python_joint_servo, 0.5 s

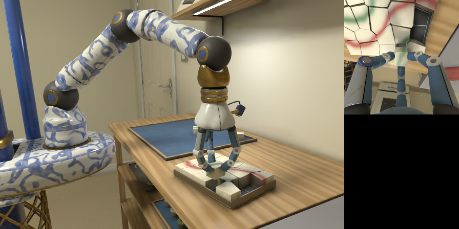R joints 36 48 -36 75 29 67 34, 370 -464 81, 1 1 -100, -31 -95 -1, 29, tips 0 -24 147, 19 10 146, -19 10 146. Torso joints 528. Base. Camera 64 -911 310, 40 89 -19, 91 -42 -4
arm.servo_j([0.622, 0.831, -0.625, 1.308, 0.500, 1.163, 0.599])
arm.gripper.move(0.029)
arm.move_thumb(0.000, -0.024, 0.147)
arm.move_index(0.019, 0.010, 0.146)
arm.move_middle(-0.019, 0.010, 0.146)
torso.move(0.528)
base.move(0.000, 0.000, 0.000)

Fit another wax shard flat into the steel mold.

arm.servo_j([0.629, 0.847, -0.618, 1.315, 0.514, 1.144, 0.604])
arm.gripper.move(0.014)
arm.move_thumb(0.000, -0.016, 0.144)
arm.move_index(0.012, 0.004, 0.143)
arm.move_middle(-0.014, 0.007, 0.144)
